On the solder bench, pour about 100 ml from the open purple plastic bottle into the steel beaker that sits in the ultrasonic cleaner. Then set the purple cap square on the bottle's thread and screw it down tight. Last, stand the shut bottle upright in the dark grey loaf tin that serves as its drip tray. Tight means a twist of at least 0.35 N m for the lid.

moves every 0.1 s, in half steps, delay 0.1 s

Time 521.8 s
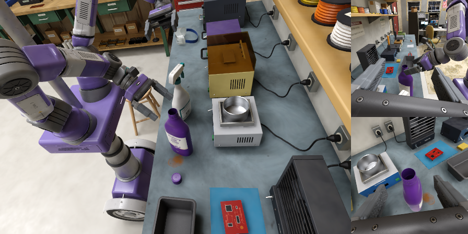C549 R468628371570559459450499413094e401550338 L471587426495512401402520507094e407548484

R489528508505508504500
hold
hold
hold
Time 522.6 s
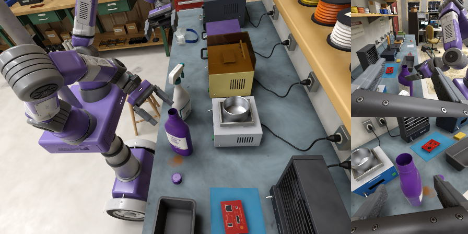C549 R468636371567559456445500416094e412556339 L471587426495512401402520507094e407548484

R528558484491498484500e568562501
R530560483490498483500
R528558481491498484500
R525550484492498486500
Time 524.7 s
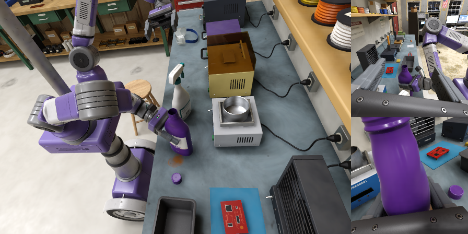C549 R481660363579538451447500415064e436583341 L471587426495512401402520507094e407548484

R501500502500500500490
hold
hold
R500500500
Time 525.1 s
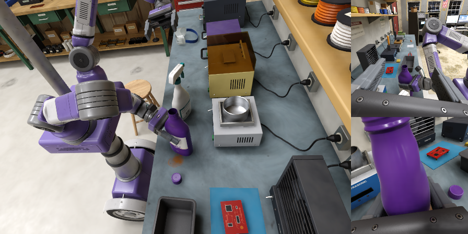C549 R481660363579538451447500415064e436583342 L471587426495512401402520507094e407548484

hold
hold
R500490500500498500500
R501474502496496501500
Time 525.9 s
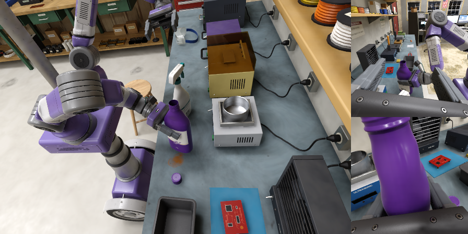C549 R483650363581538455455491411064e430574340 L471587426495512401402520507094e407548484

R572458489473476510500
R585480486472476509500
R590490487472476506500
R590494487472476506500
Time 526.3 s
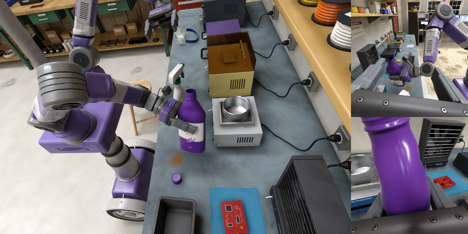C549 R499643360585536461471470409064e424566339 L472587426495512401402520507094e407548484

R590494487472474506500
R592494486469474506500
R592494486470476503500
R590494487470476503500
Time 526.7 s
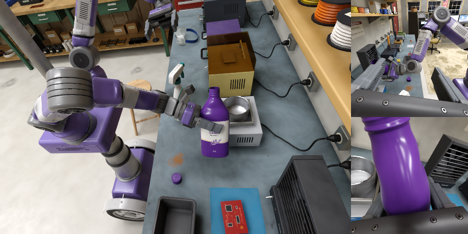C549 R519642357590533471490450414064e426570338 L472587426495512401402520507094e407548484

R584496489468478501500
R577498489467480500500
R564504492466484498500
R551508491462486496500
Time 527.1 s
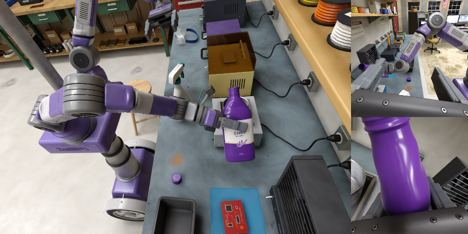C549 R536643355593528478503432426064e431576340 L472587426495512401402520507094e407548484

R534516495462490496500
R519520496462494496500
R507522500465498497500
R502518499469500496500
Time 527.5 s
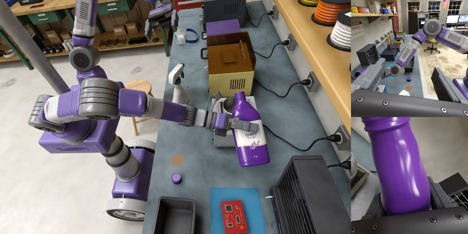C549 R543647353595520478506415447064e437583343 L472587426495512401402520507094e407548484

R498512501479500496500
R499504498486500498500
R497500500
R498496501
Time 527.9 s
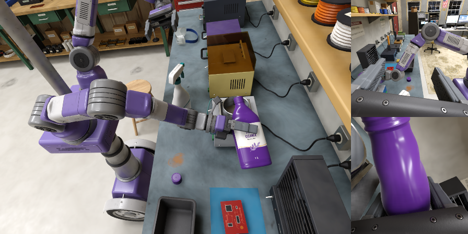C549 R543650353596516475505409458064e440587346 L472587426495512401402520507094e407548484

hold
hold
hold
hold
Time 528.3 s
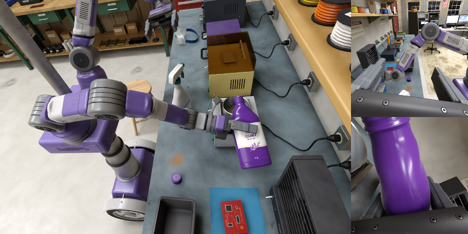C549 R543651353596516475505409458064e440587346 L472587426495512401402520507094e407548484

hold
R497492500
hold
hold
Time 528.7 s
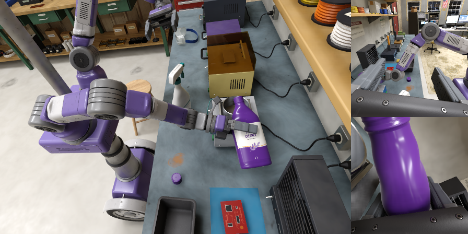C549 R543650353596516475505409458064e440587346 L472587426495512401402520507094e407548484

R498496501
hold
R498494501496500498500
R500492500492502499500
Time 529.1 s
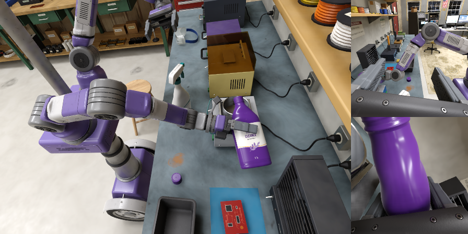C549 R543650353596516475505409458064e439587346 L472587426495512401402520507094e407548484

R499492498486502498500
R499490498480500497500
R499488496479500498500
R500488497480502497500
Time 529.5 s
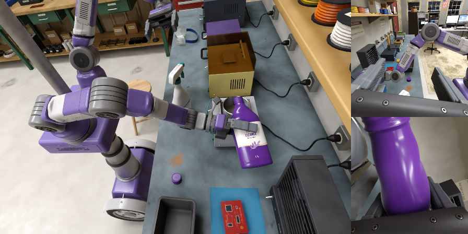C549 R543649353596513474504405468064e440587347 L472587426495512401402520507094e407548484

R499488498483502498500
R498492501487500500500
R499490498492500499500
R499490498490500497500
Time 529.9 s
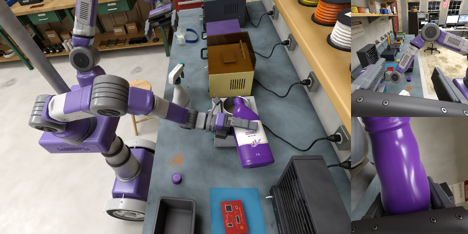C549 R544648353595510472503403477064e441587349 L472587426495512401402520507094e407548484

R499490498489500498500
R498490501490500500500
R498490501492500499500
R498490501490500497500
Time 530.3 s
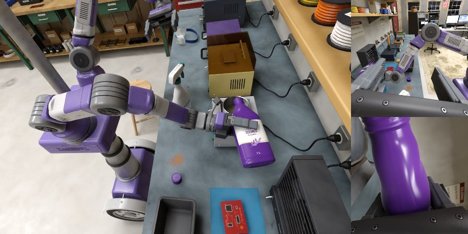C549 R544647352595508471502402482064e441587350 L472587426495512401402520507094e407548484

R499492498
hold
hold
R498496501497500500500
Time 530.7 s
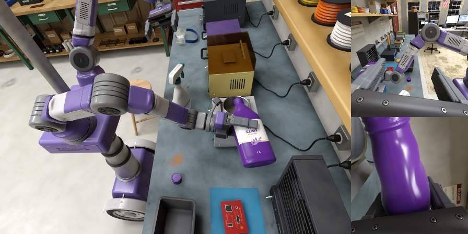C549 R544646352596506471502401485064e441587350 L472587426495512401402520507094e407548484

hold
hold
R498494501
hold
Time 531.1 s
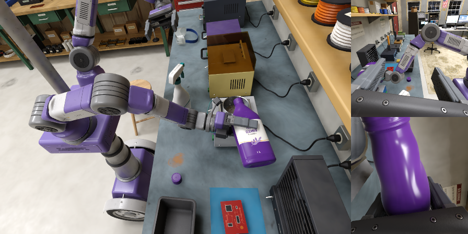C549 R544646352595506471502401485064e441587351 L472587426495512401402520507094e407548484

hold
hold
R498494501496500498500
R500492500494500499500
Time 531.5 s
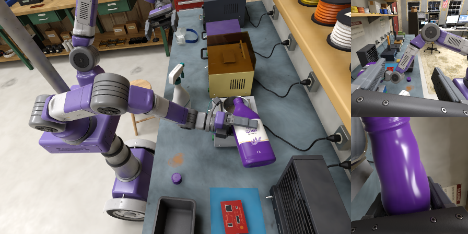C549 R544646352596506471502401485064e441587351 L472587426495512401402520507094e407548484

R500492500494500499500
hold
hold
hold
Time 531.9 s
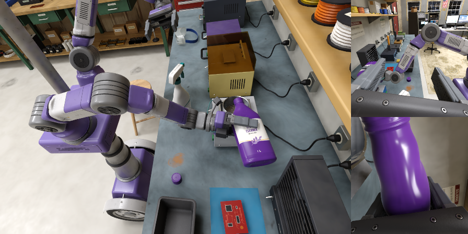C549 R544646352596505471501401487064e441587351 L472587426495512401402520507094e407548484

hold
hold
hold
hold
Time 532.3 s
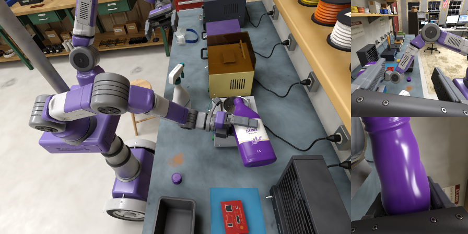C549 R544646352596505471502401487064e441587351 L472587426495512401402520507094e407548484

R498494501496500498500
hold
hold
R497496500497500500500
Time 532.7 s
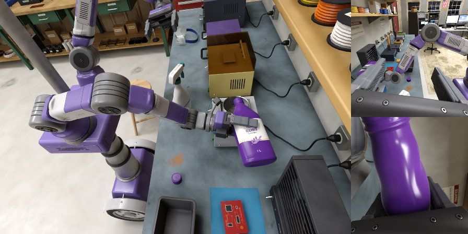C549 R544646352596504471501401488064e441587351 L472587426495512401402520507094e407548484

hold
hold
R500494500
hold
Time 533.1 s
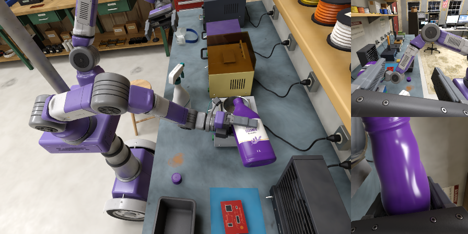C549 R543646352596505471501401488064e441587351 L472587426495512401402520507094e407548484

hold
hold
hold
R498496501497500500500
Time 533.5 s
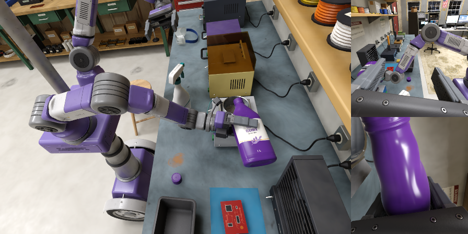C549 R544646352596505471501401488064e441587351 L472587426495512401402520507094e407548484

R498494501
hold
R498494501496500498500
hold
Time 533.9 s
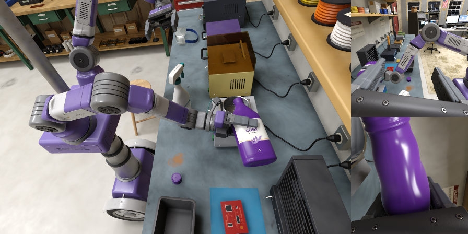C549 R544645352596505471501401489064e441587351 L472587426495512401402520507094e407548484

hold
R500494500497500500500
hold
hold
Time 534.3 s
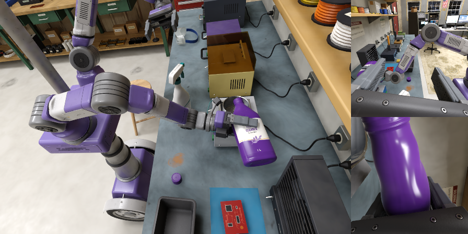C549 R544645352596504471501401490064e441587351 L472587426495512401402520507094e407548484

R497496500
hold
hold
hold
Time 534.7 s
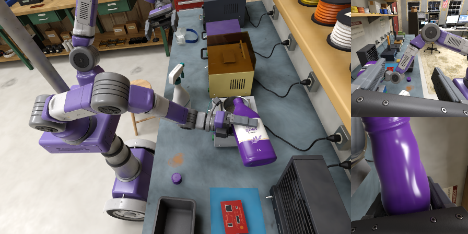C549 R544645352596504471501401490064e441587351 L472587426495512401402520507094e407548484

hold
R498498501503500500500
R500502503510500500500
R498508504521500502500
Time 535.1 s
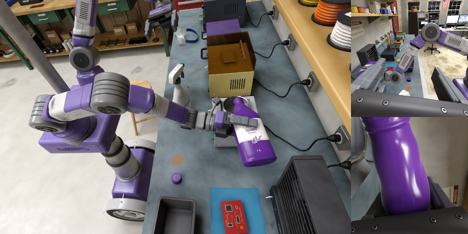C549 R544646352596505471501401487064e441587351 L472587426495512401402520507094e407548484

R498512504530500503500
R498510504532500503500
R498502504534500502500
R498484501535500503500
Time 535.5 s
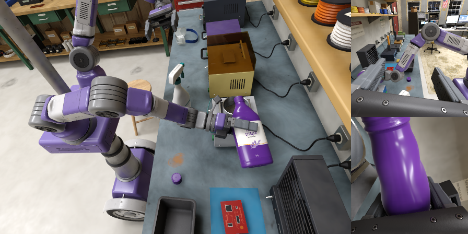C549 R543649353595514473504407464064e440587348 L472587426495512401402520507094e407548484

R498468497535500503500
R495456496534502502500
R488456497534504502500
R474458502534506502500
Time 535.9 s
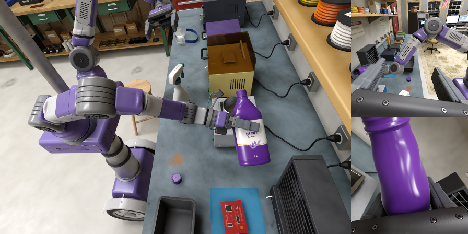C549 R543643353594524477505421440064e436582343 L472587426495512401402520507094e407548484

R458464504536510501500
R443472511533516500500
R431478512530520500500
R425482517529522498500
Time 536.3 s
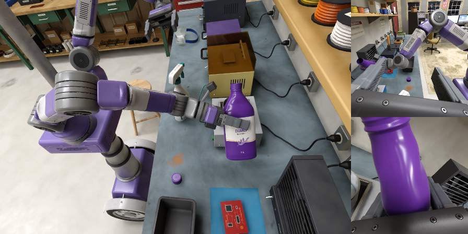C549 R533637354592531476500439420064e429573339 L472587426495512401402520507094e407548484

R422484516529522495500
R423486518529522495500
R422486516531524494500
R422484516530524493500
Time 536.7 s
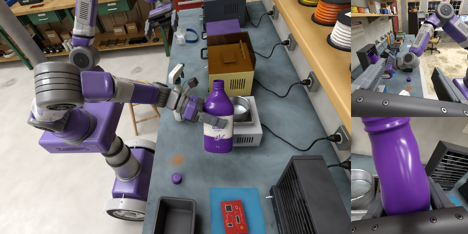C549 R517634357588536469485460410064e422566338 L472587426495512401402520507094e407548484

R420486517528522491500
R425496517528522491500
R429514516527522490500
R448552511524520489500
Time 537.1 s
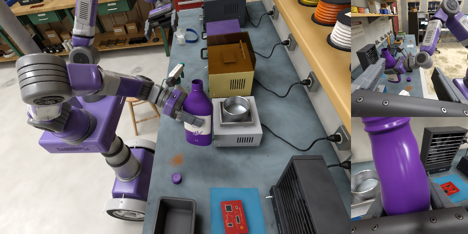C549 R501633361585538463468482407064e417560338 L471587426495512401402520507094e407548484

R466588508521518492500
R484602502514512495500
R494592502509508496500
R496566501506504498500
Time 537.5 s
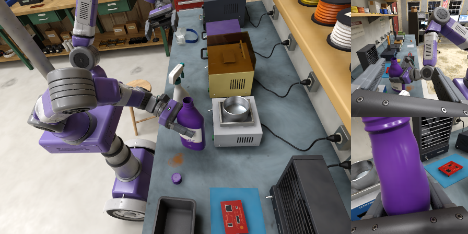C549 R495650362583538459457497410064e427570339 L472587426495512401402520507094e407548484

R496540501
R497524500
R498516501500500500500
R498508501
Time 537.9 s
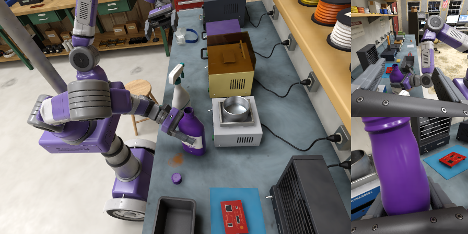C549 R495660362583538459456499410064e433580339 L471587426495512401402520507094e407548484

hold
hold
hold
hold
